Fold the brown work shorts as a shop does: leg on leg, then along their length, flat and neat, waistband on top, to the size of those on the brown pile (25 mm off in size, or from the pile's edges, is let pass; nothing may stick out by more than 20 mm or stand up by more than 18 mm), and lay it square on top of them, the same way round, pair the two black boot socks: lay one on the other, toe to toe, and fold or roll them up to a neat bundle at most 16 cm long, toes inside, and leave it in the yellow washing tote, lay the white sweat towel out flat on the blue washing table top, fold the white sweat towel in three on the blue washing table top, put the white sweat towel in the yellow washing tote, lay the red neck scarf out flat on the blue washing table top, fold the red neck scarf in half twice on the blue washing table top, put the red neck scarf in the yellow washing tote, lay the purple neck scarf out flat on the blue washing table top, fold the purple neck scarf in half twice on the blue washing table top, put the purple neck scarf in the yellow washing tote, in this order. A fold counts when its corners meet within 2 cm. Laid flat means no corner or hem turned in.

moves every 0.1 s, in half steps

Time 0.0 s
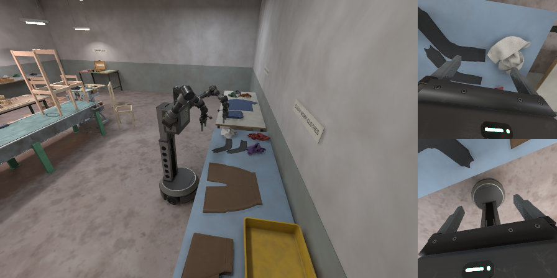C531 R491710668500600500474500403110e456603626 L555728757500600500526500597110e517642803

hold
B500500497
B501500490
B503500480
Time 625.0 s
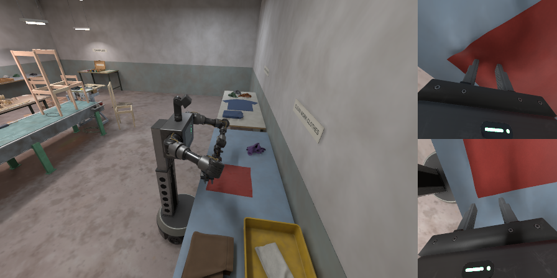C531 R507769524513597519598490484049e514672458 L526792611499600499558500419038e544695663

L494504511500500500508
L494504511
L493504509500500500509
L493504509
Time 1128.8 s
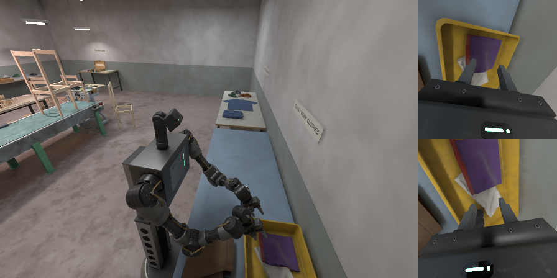C531 R576737389558581492580442488049e484727375 L581737425558581491580442488048e518723491

L496498501 B445500500
B440500500
B437500500
B433500500
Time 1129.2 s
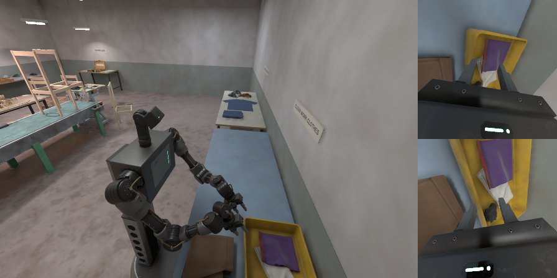C531 R550736395558581492580442488049e459727381 L555736431558581491580441488048e493723497

B431500501
B429500501
B427500500
B426500500
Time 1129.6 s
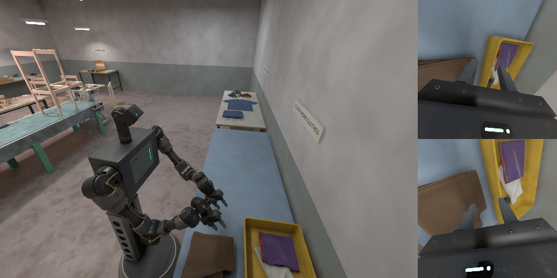C531 R520736402558581492580442488049e429727388 L525736439558581491580441488048e463723504

B428500500
B429500500
B432500500
B435500500
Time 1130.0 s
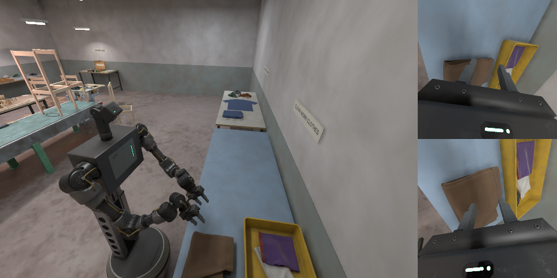C531 R490736409558581492580441488049e400727395 L496736446558581491580441488048e433723511

B438500500
B441500500
B447500501
B451500501
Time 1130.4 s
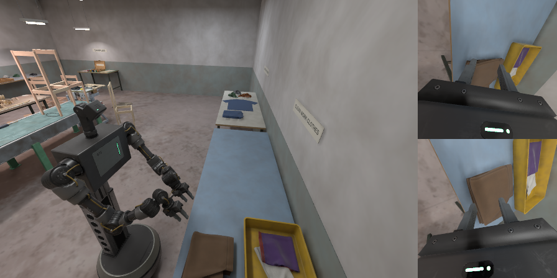C531 R466736415558581492580441488049e375727401 L471736452558581491580441488048e408723517

B458500500
B464500500
B472500500
B478500500
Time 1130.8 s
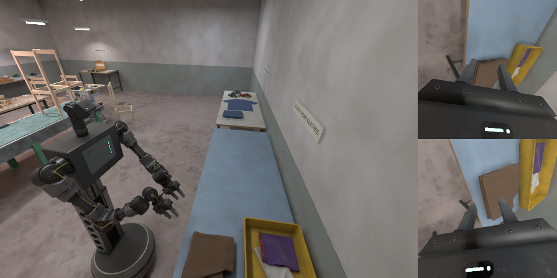C531 R452736419558581492580441488049e359727405 L457736455558581491580441488048e393723521

B485500500
B492500500
hold
hold
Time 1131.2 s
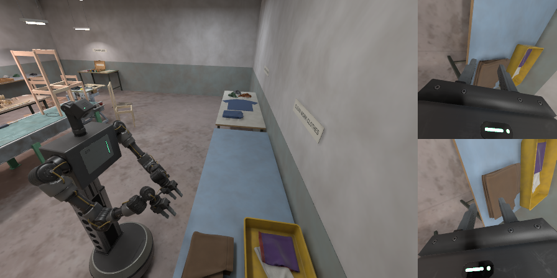C531 R449736419558581492580441488049e355727406 L454736456558581491580441488048e389723522

hold
hold
hold
hold
